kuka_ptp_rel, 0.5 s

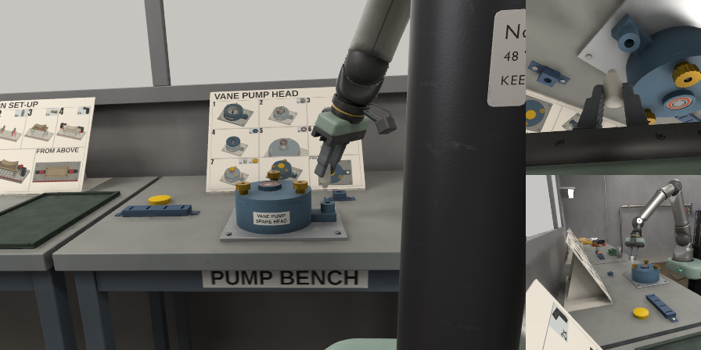R joints -15 16 -3 116 29 30 123, 528 164 106, 29 30 -91, -73 68 -1, 21. Torso joints 477. Camera -237 225 272, 97 9 -22, 8 -100 -4

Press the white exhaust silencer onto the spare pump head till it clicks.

PTP_REL {A1 1.97, A2 -2.10, A3 2.29, A4 6.15, A5 4.11, A6 -2.98, A7 -7.30}
GRIP(0.0)
